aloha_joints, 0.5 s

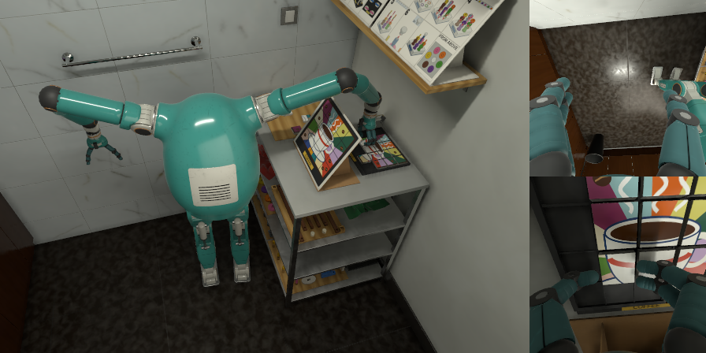R joints 61 127 -111 85 -46 49 -58, 99 -730 884, -6 -1 -100, -99 -14 6, 47, tips 0 -33 130, 12 31 131, -12 31 131. L joints 40 117 -78 121 -88 36 -73, 223 520 812, 0 0 -100, 0 -100 0, 126, tips 0 75 145, 12 -74 147, -12 -74 147. Torso joints 468. Base. Camera -1231 -33 2109, 68 -11 -72, -15 -99 1
[0.692, 2.045, -1.359, 2.108, -1.530, 0.633, -1.283, 1.00, 0.000, 0.075, 0.145, 0.012, -0.074, 0.147, -0.012, -0.074, 0.147, 1.069, 2.211, -1.936, 1.486, -0.808, 0.855, -1.018, 0.37, 0.000, -0.033, 0.130, 0.012, 0.031, 0.131, -0.012, 0.031, 0.131, 0.468, 0.000, 0.000, 0.000]

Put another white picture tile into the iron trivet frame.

[0.692, 2.044, -1.358, 2.108, -1.530, 0.634, -1.282, 1.00, 0.000, 0.075, 0.145, 0.012, -0.074, 0.147, -0.012, -0.074, 0.147, 1.071, 2.203, -1.759, 1.514, -0.929, 0.954, -1.099, 0.38, 0.000, -0.033, 0.130, 0.012, 0.031, 0.131, -0.012, 0.031, 0.131, 0.468, 0.000, 0.000, 0.000]
